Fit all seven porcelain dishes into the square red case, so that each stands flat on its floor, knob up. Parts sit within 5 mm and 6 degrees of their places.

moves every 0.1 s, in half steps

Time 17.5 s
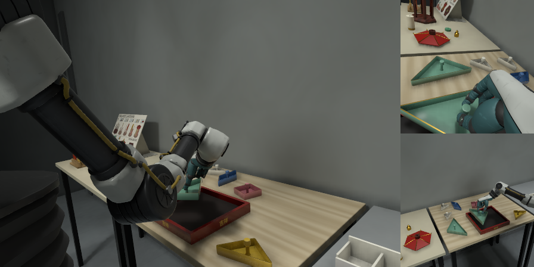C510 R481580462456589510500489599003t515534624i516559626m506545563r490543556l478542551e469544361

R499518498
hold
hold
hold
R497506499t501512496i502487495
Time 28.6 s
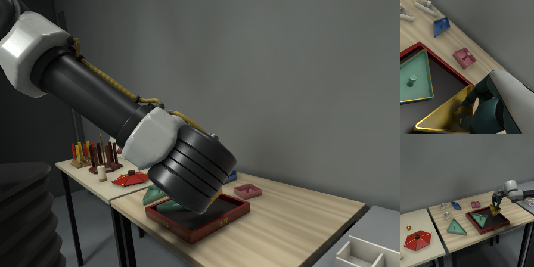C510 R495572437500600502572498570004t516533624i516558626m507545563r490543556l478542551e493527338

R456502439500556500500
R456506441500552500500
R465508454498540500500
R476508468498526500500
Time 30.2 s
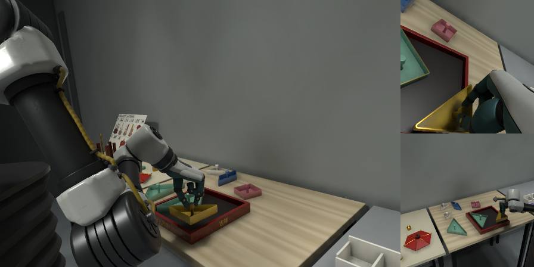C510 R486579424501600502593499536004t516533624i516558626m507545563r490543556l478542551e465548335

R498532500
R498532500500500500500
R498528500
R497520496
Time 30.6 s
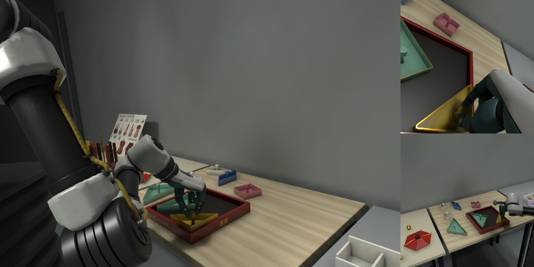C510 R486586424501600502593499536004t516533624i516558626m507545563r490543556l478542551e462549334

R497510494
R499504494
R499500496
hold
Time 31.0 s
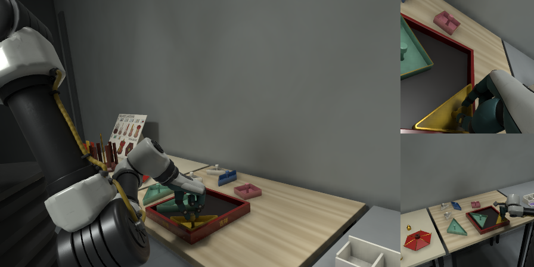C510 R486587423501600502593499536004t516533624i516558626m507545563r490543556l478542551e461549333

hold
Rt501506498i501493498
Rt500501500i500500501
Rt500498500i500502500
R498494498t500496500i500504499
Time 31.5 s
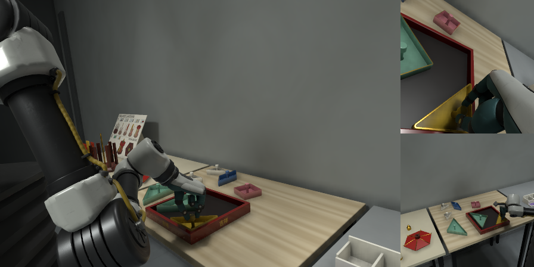C510 R486587423501600502593499536006t517531624i516559626m507545563r490543556l478542551e461549333

R498480500t499490500i499512499m500500502r500499502l500499502
R496464509t499489500i499514499m500500504r501497503l500499504
R488458543502500500500t499494500i499509500m500499504r500499505l500499503
R477462582504500497500m500500506r500499503l501499505
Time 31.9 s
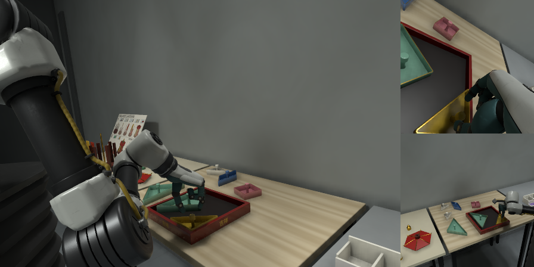C510 R485581427501600503593498536023t515521624i515573625m507544567r490541560l478540555e462550336

R468476610506500497500m499500506r500500502
R462488621507500497500m499500505r500500502l501499504
R458496624507500497500m500499503r500500502l500500502
R456496622507500497500m500500502r500500502
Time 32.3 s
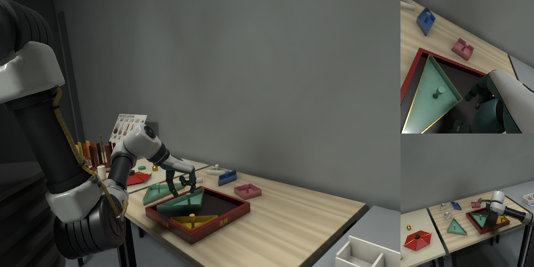C510 R479579448503600507593495535022t515521624i515573625m506544573r490541563l478539559e445556359

R451496619509500496500i500499500r500500502
R449498616509500496500m500500501r500500502
R444498614509500494500r500500502
R440496613509500494500
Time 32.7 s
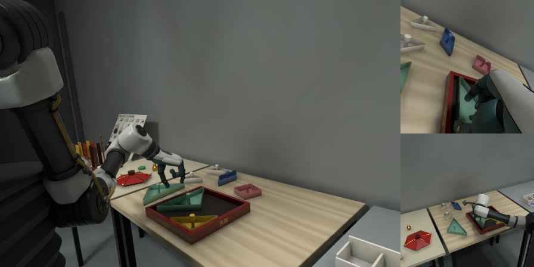C510 R470579471505599512593491535022t515521624i515573625m506543574r490541565l478539559e431553380

R433496608511498496500
R428498605511498496500
R425500598511498496500
R427502585511500496500
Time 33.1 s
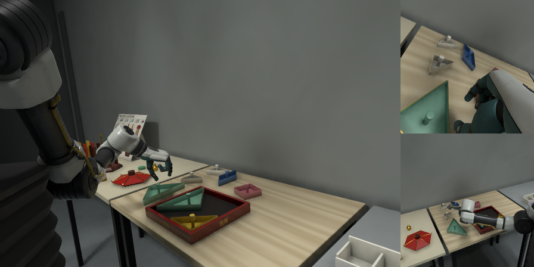C510 R457579493508598518593486535022t515521624i515573625m506543574r490541565l478539559e421545395

R444512557509500496500
R465518531
R484514511
hold
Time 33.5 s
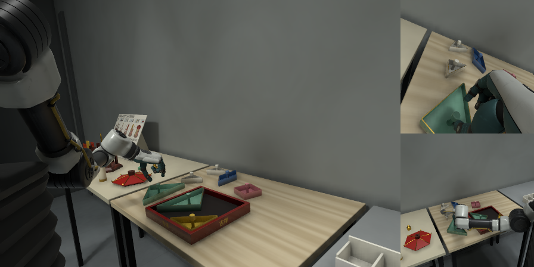C510 R449583501510597522592483534022t515521624i515573625m506543574r490541565l478539559e417540401

R498498498
hold
hold
R502512500t500505500i500495500
R504528501
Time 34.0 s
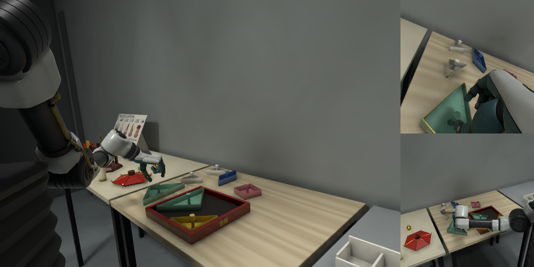C510 R449584501510597522592483534020t515522624i515571625m506543574r490541565l478539559e417540402

R504536501i500495500
R500532500502498500500t500504500i500495500
R498520498t500504500i500495500
R497510496i500494500
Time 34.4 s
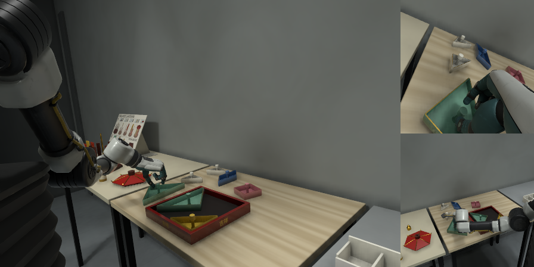C510 R450590502510597523592483535011t515528624i515565626m506543574r490541565l478539559e419540402

R497502496t500504500i501494500
Rt500504500i501494500
Rt500504500i501494500
Rt499500500i500498500
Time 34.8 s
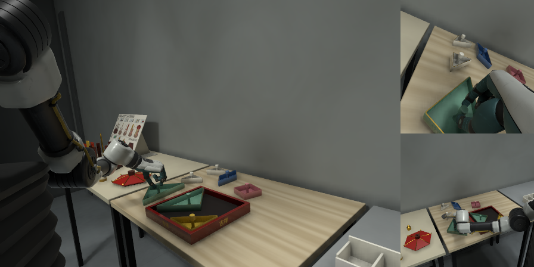C510 R449591502510597523592483535005t516531624i516560626m506543574r490541565l478539559e419540402

Rt500505499i501494498m500500499
Rt501510497i502490496m500500497r500500497l501500498
Rt501513496i502487495
R500494498t501513496m500500497r500500497l501501497
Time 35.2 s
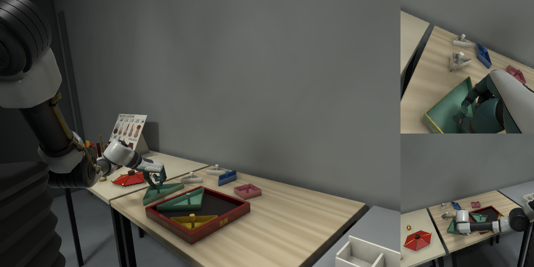C510 R449591502510597523592483535004t516532624i517558626m506544572r490541564l479540558e419540402

R500480498t501514496i502487495m500500497r500500497
R500460498m500500497l500500498
R505424495500496500500m500500497r500500497l500500498
R514402487498488500500
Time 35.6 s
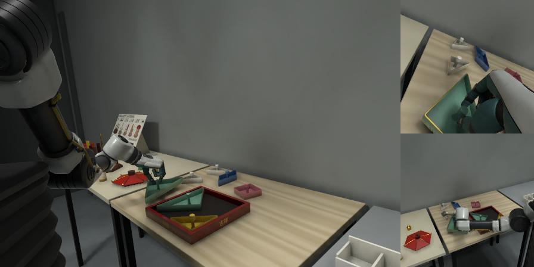C510 R450587502509597523592483535004t515532624i517557625m506544569r490541561l479540555e418541401

R533410471498472500500i501488496m500500497r500501497l500501498
R551440456498458498500
R563470447498452498500t502514496m500500497r500501498l500501498
R566484449498450498500
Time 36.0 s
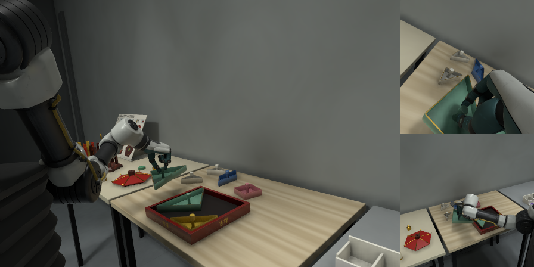C510 R459573494504597523581484557004t515532624i516558626m506544565r490542557l478541553e426547391

R564492449498448498500
R562494450498446498500m500501498r499501499l500500499
R561494448498448498500
R562494450498448498500
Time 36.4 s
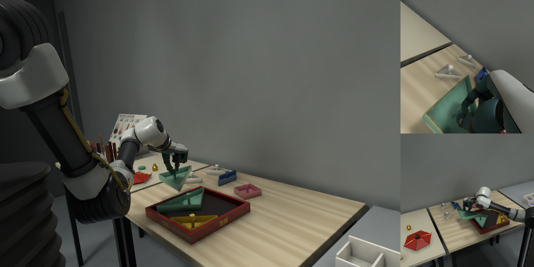C510 R469572486498598521560484579004t515532624i516558626m506545563r490542556l478542551e446552378

R562494450498448498500
R562494450498448498500
R559496448500450498500
R561496448500448498500
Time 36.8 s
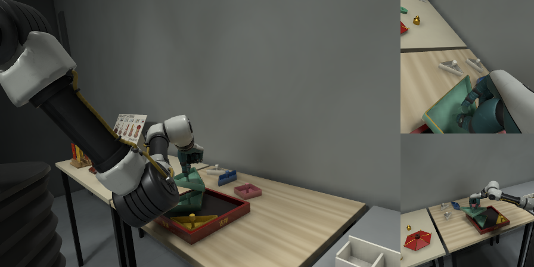C510 R482572476493598518529485595004t515532624i516558626m507545563r490543556l478542551e472544365

R560496450498448498500
R562494450498448498500
R560498452498452498500
R557500455500456498500
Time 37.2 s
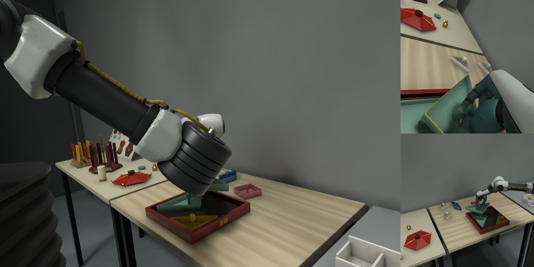C510 R495572465489598513490486598004t515532624i516558626m507545562r490543556l478542551e495525355

R542506466500466500500
R526508477500478500500
R510506490500488500500
hold
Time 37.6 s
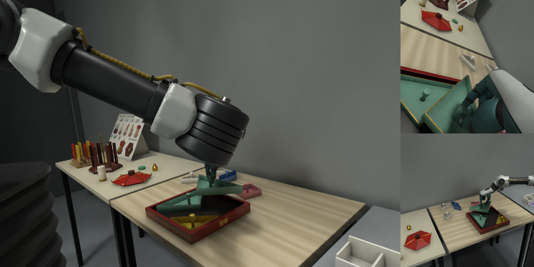C510 R501574460487599511474486595004t515532624i516558626m507545562r490543556l478542551e501516355

R498496498
hold
R498496498
R498500500500502502500
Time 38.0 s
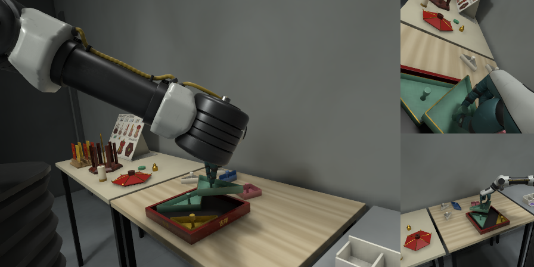C510 R502575460487599511473486595004t515532624i516558626m507545562r490543556l478542551e501516355

R498510500500508502500
R498518498500508502500
R498524498
R498526498
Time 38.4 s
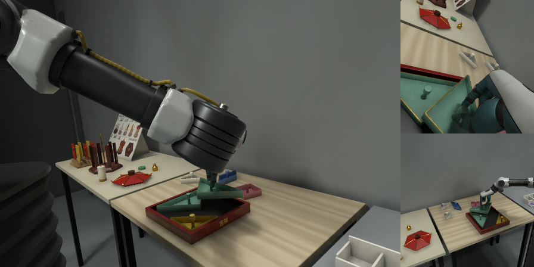C510 R502578460486598512476485596004t515532624i516558626m507545562r490543556l478542551e499520355

R498528500
R498524498
hold
hold
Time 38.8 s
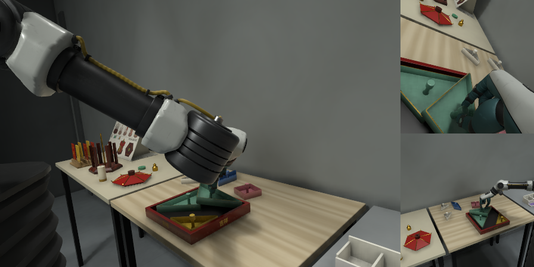C510 R502583460486598512476485596004t516532624i516558626m507545562r490543556l478542551e496523356

hold
R498488498
R498476498
R498462500
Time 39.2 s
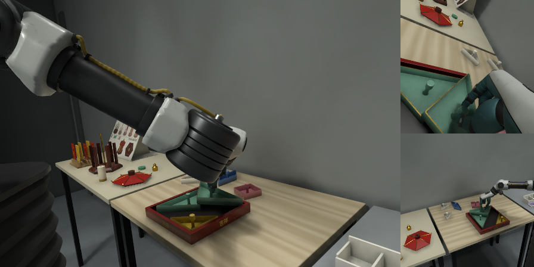C510 R502582460486598512477485596004t515532624i516558626m507545562r490543556l478542551e497522355

R496456501
R498456500
R498462498
R498474498
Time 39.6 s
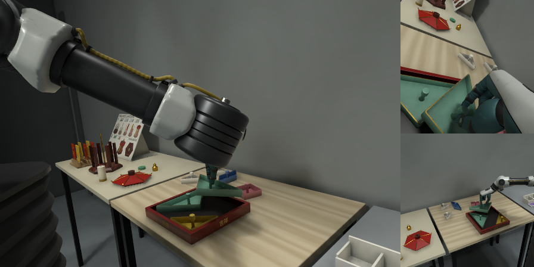C510 R502574460486598512476485596004t515532624i516558626m507545562r490543556l478542551e501516354

hold
hold
hold
hold
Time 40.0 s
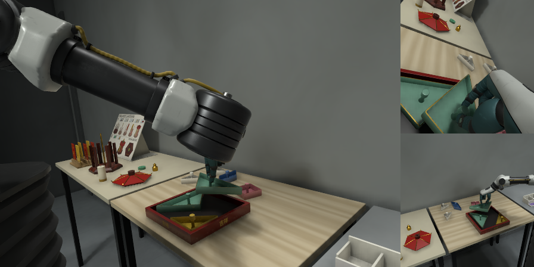C510 R502573460486598512476485596004t515532624i516558626m507545562r490543556l478542551e502515354

R496510501500502490500
R494524501498502480500
R492530501499500484500
R494528501500500492500
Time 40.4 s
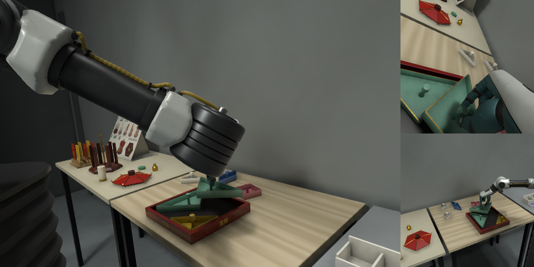C510 R501577460494599511476488596004t515532624i516558626m507545562r490543556l478542551e498521354

R498530500
R498530498
R498518498
R498506498
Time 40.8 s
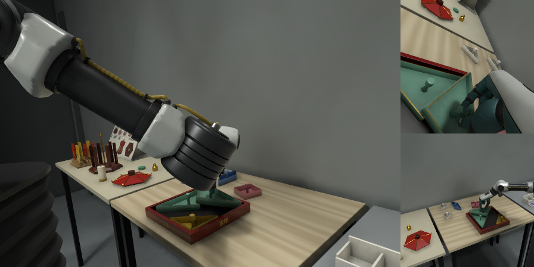C510 R501583461495599512476488596004t516532624i516558626m507545562r490543556l478542551e495526355

hold
hold
R498490498
R498478498
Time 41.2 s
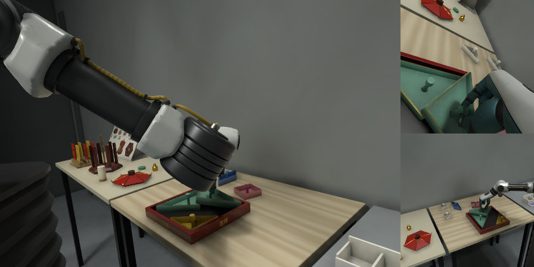C510 R501583461495599511476488596004t516532624i516558626m507545562r490543556l478542551e495526355

R498464500
R498454500
R498454500
R498460498
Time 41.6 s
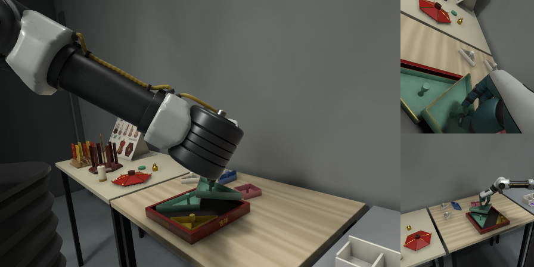C510 R501576461495599511476488596004t516532624i516558626m507545562r490543556l478542551e499520354

R498474498
hold
hold
R498496500
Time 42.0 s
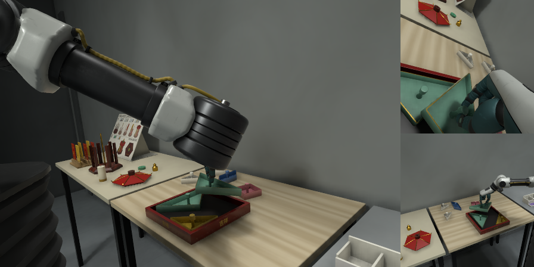C510 R501574460495599511476488596004t516532624i516558626m507545562r490543556l478542551e500518353

hold
R496502501501498494500
R494512499501498482500
R494522499500498478500
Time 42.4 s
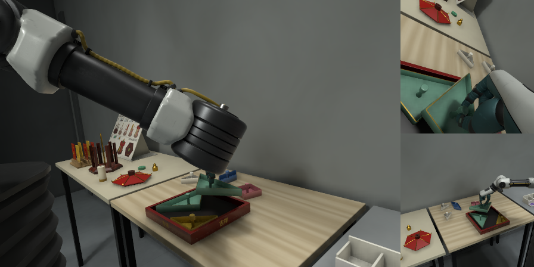C510 R501575461500599512475489596004t516532624i516558626m507545562r490543556l478542551e499520353

R496526499
R498530498501498494500
R498532498
R498524498
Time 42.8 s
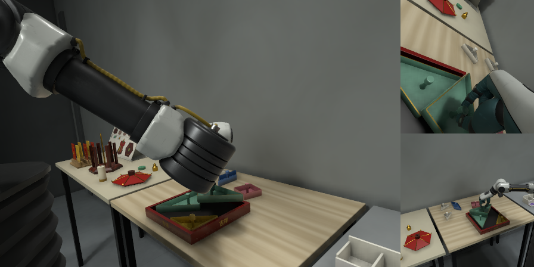C510 R501581460506599512473491596004t516532624i516558626m507545562r490543556l478542551e494527353

R498510500
hold
hold
hold
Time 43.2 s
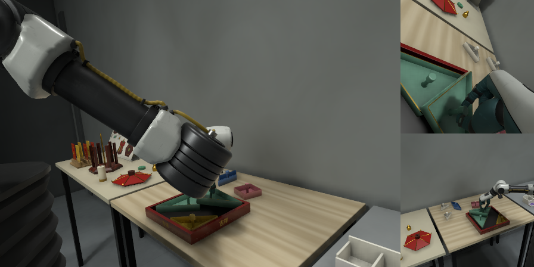C510 R501583461506599512473490596004t516532624i516558626m507545562r490543556l478542551e493528354

R496484499
R496466501
R489440508
R479426520
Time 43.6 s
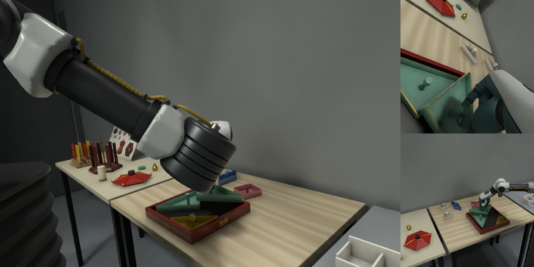C510 R501578461506599512473490596004t516532624i516558626m507545562r490543556l478542551e495525353

R453440543
R431466568
R416488583
R413492588
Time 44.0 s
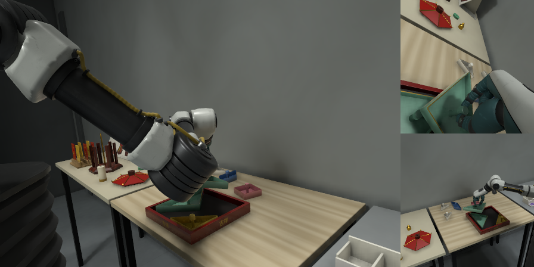C510 R492571470506599512473490596004t516532624i516558626m507545562r490543556l478542551e484535366

R412494586
R414496583
R416496581
R415494579
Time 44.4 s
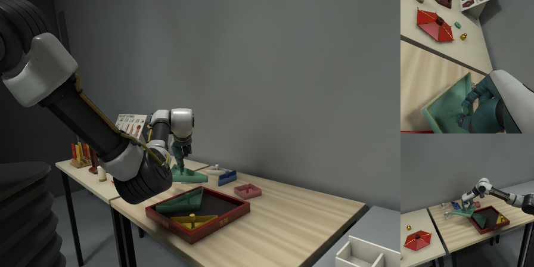C510 R474571489506599511473491596004t516532624i516558626m507545562r490543556l478542551e462543385

R419496576
R426502569
R448510548
R471514528
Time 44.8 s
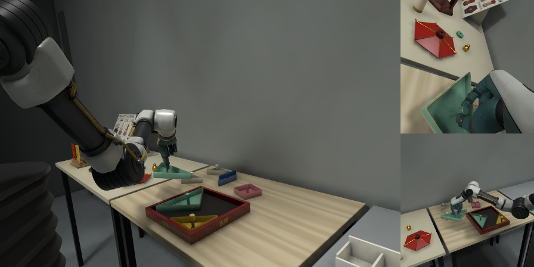C510 R460572503506599511473491596004t516532624i516558626m507545562r490543556l478542551e447541399

R489512508
R496502501
hold
hold
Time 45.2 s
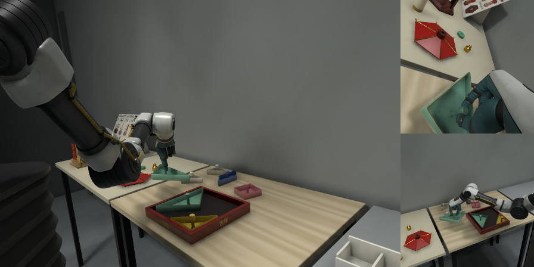C510 R458574504506599512473491596004t516532624i516558626m507545562r490543556l478542551e445540400

hold
R498496498
R498504498501500494500
R495520497503500483500
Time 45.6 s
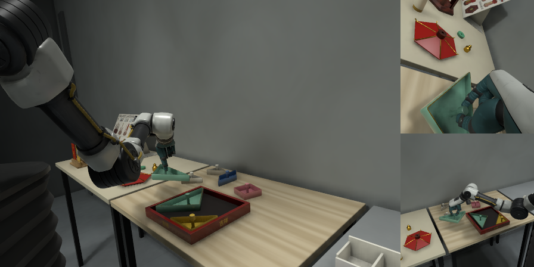C510 R458574504507599512473491596004t516532624i516558626m507545562r490543556l478542551e445540400

R493538497503500481500
R493552497502500487500
R498554498
R500552498
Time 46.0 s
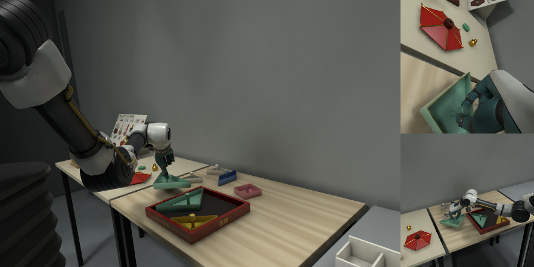C510 R458584504516598513472492596004t516532624i516558626m507545562r490543556l478542551e441542399

R500540498
R498526498
R498512498
hold
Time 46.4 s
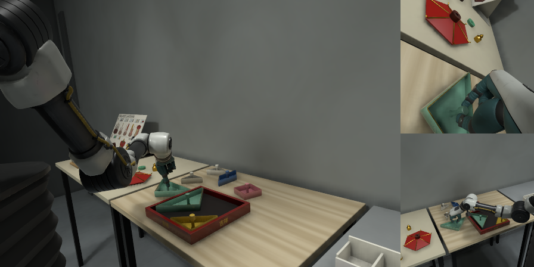C510 R458591504516598513472492596004t516532624i516558626m507545562r490543556l478542551e440542399

R498498498
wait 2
Rt501507498i501494498
R497496496t501500500i500499500
Rt500498500i500502500
R498492498t500496500i500504500
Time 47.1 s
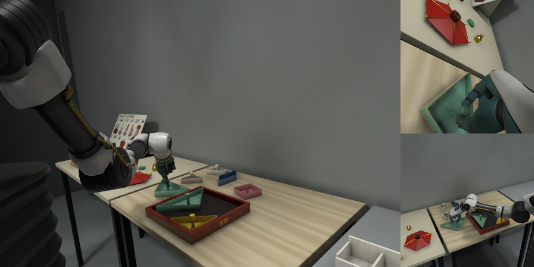C510 R458591504516598513472492596007t516531625i516560626m507545562r490543556l478542551e440542398

R500478498t500490500i499512499m500500502r500499502l500499501
R501460494t500489500i499513499m500497504r500499504l500500503
R513444471504494497500t499494500i499509500m500500505l500499503
R528438442507486495500i500503500m500500506r500499506l501498506
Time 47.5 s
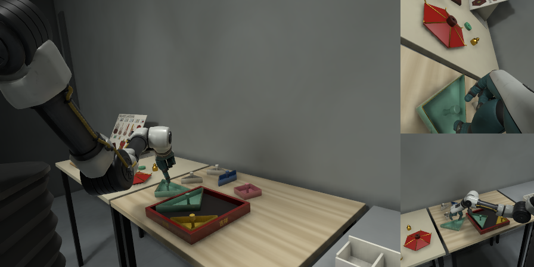C510 R459585503516598514471491595022t515521625i515572625m507543566r490541560l478541554e441543397

R546452412509478492500m500500506
R555476392510472490500m500500506r500499505l500500503
R559494383512470490500r500500502l501500502
R557498381512468490500r500500502
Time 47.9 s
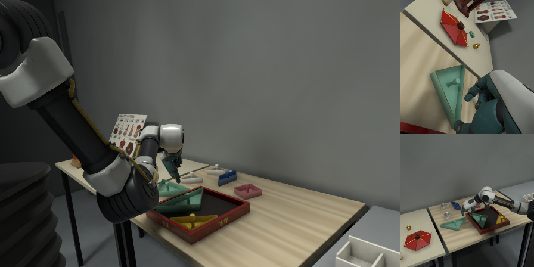C510 R471579482520595526453486587022t515521625i515572625m507544574r490540565l478539559e458549376

R556498386513470492500
R551496393511472494500
R539496417509478496500
R526496444506484497500
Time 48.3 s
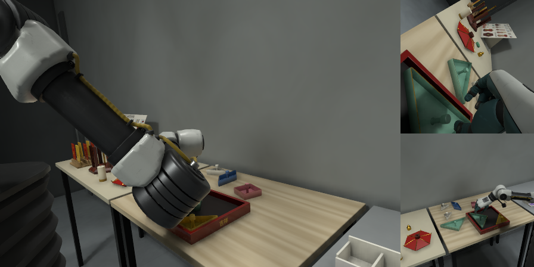C510 R479579465519592535439483578022t515521625i515572625m507544574r490540566l479539559e483538351

R511498473
hold
hold
hold
